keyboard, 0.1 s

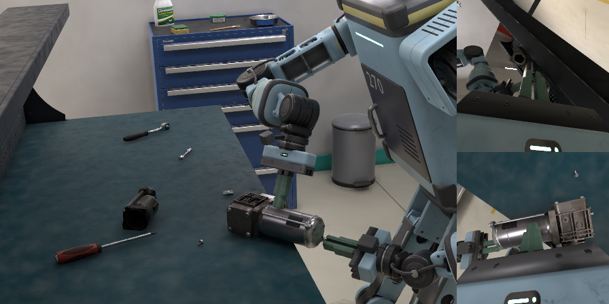R 80 612 1331, -26 90 -35, -82 -2 57, 0. L 189 698 1294, -81 -1 59, -54 40 -74, 7. Base. Camera 697, -2 34 94, 100 5 0

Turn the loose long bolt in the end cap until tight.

L> i5 l3 z10
